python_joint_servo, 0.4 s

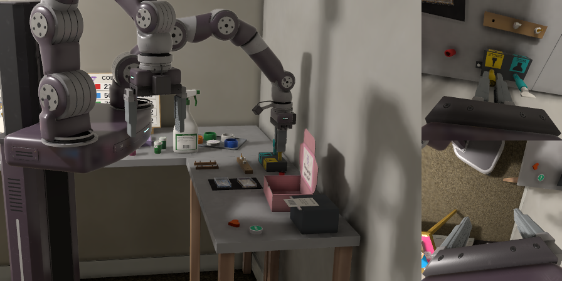R joints 19 -8 12 122 0 54 31, 307 -276 1007, 0 0 -100, 77 64 0, 94. L joints 31 48 21 69 0 42 -7, 478 438 783, 1 1 -100, -40 92 1, 16. Torso joints 625. Base. Camera 692 -1314 1288, -24 93 -27, 97 25 1
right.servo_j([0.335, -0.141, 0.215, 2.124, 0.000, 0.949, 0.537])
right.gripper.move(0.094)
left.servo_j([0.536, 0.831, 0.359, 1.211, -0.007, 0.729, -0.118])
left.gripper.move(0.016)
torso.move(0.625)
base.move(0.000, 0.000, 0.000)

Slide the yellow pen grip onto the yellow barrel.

right.servo_j([0.333, -0.141, 0.213, 2.122, 0.000, 0.954, 0.539])
left.servo_j([0.537, 0.837, 0.358, 1.208, -0.005, 0.737, -0.121])
left.gripper.move(0.000)
torso.move(0.624)
